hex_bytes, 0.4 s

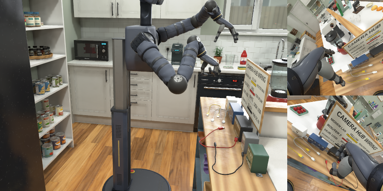R 380 321 1373, 0 100 0, 98 0 -17, 14, tips 17 27 106, 17 67 108, 6 44 74, -10 40 66, -21 39 60. L 495 129 1529, 0 100 0, -99 0 17, 96, tips 15 12 123, 21 -106 124, 4 -106 125, -13 -107 122, -28 -104 102. Base. Camera 607, 0 30 95, 100 -1 0

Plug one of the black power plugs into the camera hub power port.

5CC83897E7F988E810EC08068457F58097C87EE8008008008008007F37FE80D7F9800800800800800800000800800800800800800800800800800800800800800800800800800
